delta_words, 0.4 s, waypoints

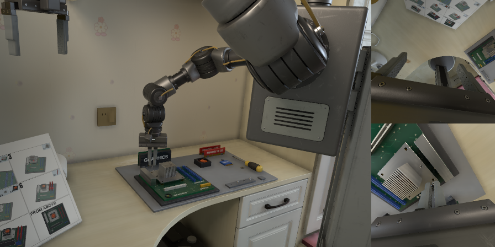R -102 505 1168, 1 100 0, -99 1 -11, 7. L -302 46 661, 0 100 0, 41 0 91, 110. Base. Camera 1351, 2 27 96, 100 -7 0

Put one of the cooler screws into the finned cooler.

R right 1 down 11 away 1 tipleft 1 close 2 L right 2 up 1 away 1
